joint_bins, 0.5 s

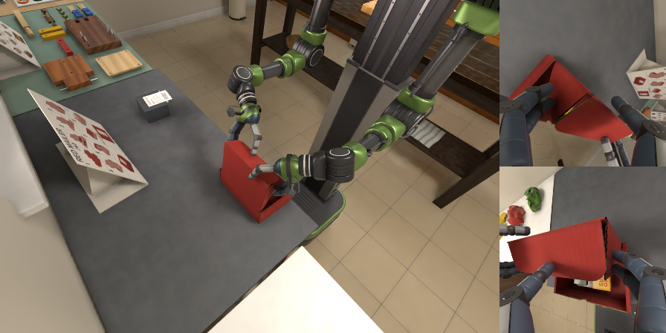R joints 0 -4 100 71 -74 71, 542 -63 207, 49 44 -75, 10 -89 -45, 84, tips 0 -51 146, 12 50 147, -12 50 147. L joints 1 0 99 60 -57 117, 578 92 209, 32 -40 -86, 57 -64 51, 83, tips 0 51 145, 12 -50 146, -12 -49 147. Torso joints 821. Base. Camera 926 355 864, -43 -42 -80, -77 63 8

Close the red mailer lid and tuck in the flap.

131 121 128 131 117 109 166 128 129 128 128 128 128 128 128 128 130 122 127 146 105 85 168 128 128 128 128 128 128 128 128 128 128 128 128 128
